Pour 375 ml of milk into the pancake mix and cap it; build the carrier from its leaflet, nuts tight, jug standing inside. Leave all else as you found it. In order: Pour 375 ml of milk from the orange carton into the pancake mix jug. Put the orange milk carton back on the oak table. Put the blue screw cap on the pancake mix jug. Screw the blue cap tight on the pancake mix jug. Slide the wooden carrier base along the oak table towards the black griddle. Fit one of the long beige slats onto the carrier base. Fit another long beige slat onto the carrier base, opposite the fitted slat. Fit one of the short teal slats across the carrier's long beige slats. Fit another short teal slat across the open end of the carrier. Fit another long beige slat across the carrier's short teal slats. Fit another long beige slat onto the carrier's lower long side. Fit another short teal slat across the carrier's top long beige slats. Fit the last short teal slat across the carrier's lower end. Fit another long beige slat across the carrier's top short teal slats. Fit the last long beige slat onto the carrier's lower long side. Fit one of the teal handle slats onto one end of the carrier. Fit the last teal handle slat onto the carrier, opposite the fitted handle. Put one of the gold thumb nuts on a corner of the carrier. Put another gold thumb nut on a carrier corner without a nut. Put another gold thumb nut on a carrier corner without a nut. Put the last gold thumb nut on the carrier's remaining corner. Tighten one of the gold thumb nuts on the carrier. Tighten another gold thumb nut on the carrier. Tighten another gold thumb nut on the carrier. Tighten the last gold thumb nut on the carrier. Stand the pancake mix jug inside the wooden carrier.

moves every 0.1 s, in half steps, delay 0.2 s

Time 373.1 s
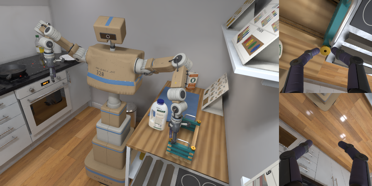C530 R361628501500600500534500406062t500460646i500539647e335557548 L563678425500600501507500400024t500520647i500480647e567574471

L500496503500482500500t500493497i500510496
L500496503500544500500t500488495i500516493
L499496504500594500500t500487494i500518492e488492493
L499496504500618500500t500487495i500518493
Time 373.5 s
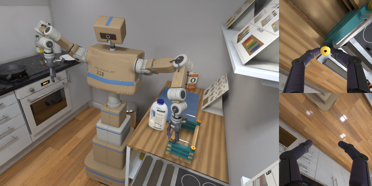C530 R361628501500600500534500406062t500460646i500539647e335557548 L563678425500600500536500407020t500518646i500482647e569576471

L500496503500624500500
L500494503499622502500
L500494503499622502500
L499496502500620500500
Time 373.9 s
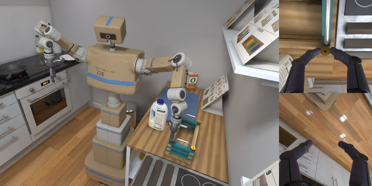C530 R361628501500600500534500406062t500460646i500539647e335557548 L563679425500600500456500410019t500518646i500483646e566573471

L499496502498614499500
L499494502498574499500
hold
hold
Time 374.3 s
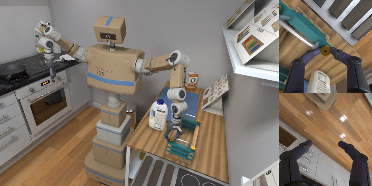C530 R361628501500600500534500406062t500460646i500539647e335557548 L563679425500600500404500471019t500518646i500482646e562570469

hold
Lt500493498i500509497
L500496503499490502500t500501500i500501500
L500496503499450502500t500502500i500498500
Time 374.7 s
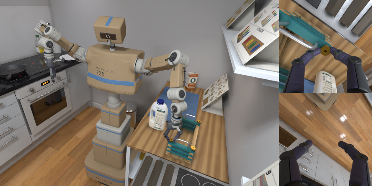C530 R361628501500600500534500406062t500460646i500539647e335557548 L563678425500600500403500475019t500518646i500482646e561569469

L499496502500406500500t500504500i500496500
L499496502500382500500
L499496504500376500500
L499496504500378500500t500501500
